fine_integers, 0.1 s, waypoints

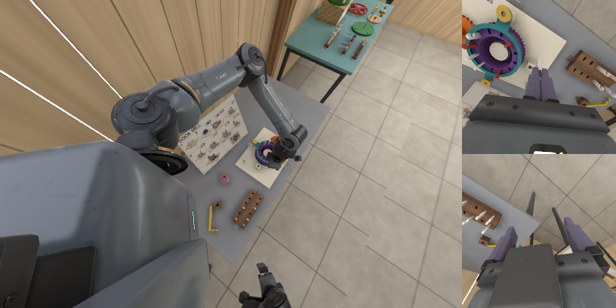R 254 -196 220, 0 0 -100, 0 -100 0, 94. L 422 265 181, 0 0 -100, -47 -88 0, 5. Base. Head 80 68. Camera 170 56 954, 6 37 -93, 98 -17 0
25366,-19644,22004,-31405,4,-7,9400,42160,26460,18076,30454,-7685,-35,541,0,0,0,13967,11883

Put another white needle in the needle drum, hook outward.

25361,-19679,21965,-31416,0,1,9400,45981,30865,19076,30545,-7548,-45,41,-11,4,-2,13955,11883
